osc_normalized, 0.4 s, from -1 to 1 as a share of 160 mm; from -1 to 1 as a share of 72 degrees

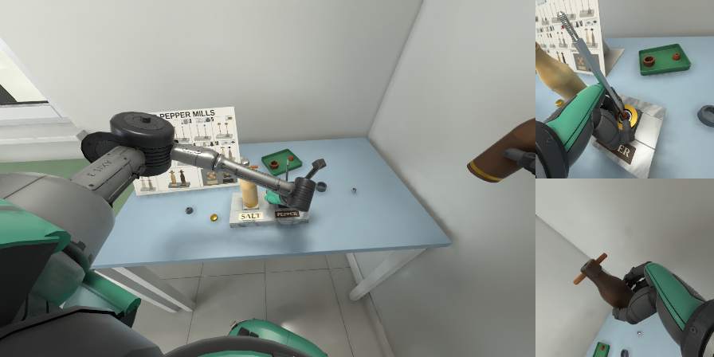R 486 -268 352, 70 70 -14, 71 -70 0, 47, tips 15 14 124, 21 76 126, 5 76 126, -12 73 122, -28 90 109. L 499 129 46, 35 -14 -93, -36 -93 0, 12, tips 17 -28 106, 18 -66 108, 6 -43 74, -10 -40 66, -22 -39 60. Base. Head 21 40. Camera 112 31 531, 66 28 -70, 36 -93 -3

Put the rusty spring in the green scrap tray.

[0.000, 0.000, 0.000, 0.000, 0.000, 0.000, 0.34, 0.000, 0.000, 0.000, 0.000, 0.000, 0.000, 0.000, 0.000, 0.000, 0.000, 0.006, 0.002, 0.000, 0.000, 0.000, 0.000, 0.000, 0.000, 0.000, 0.000, 0.000, 0.91, 0.000, -0.032, 0.004, 0.004, 0.034, -0.001, 0.000, 0.000, 0.000, 0.000, 0.000, 0.000, 0.000, 0.000, 0.000, 0.000, 0.000, 0.000, 0.000, 0.000]
